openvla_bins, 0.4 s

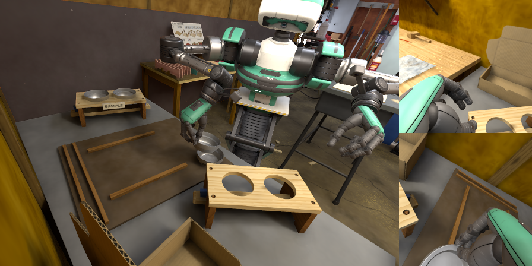R -18 23 653, -2 84 54, -87 26 -43, 0, tips 15 38 124, 24 49 125, 6 51 125, -10 41 57, -22 41 52. L 363 36 504, -74 65 17, -18 -44 88, 25, tips 15 -27 124, 24 -67 126, 6 -66 125, -10 -40 66, -21 -39 60. Base. Camera 502, 11 -84 -53

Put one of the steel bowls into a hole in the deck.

158 148 66 128 143 132 0 128 128 128 128 128 128 128 128 128 127 129 127 128 129 127 128 128 128 128 128 128 66 128 128 128 128 128 128 128 128 128 128 128 128 128 128 128 128 128 128
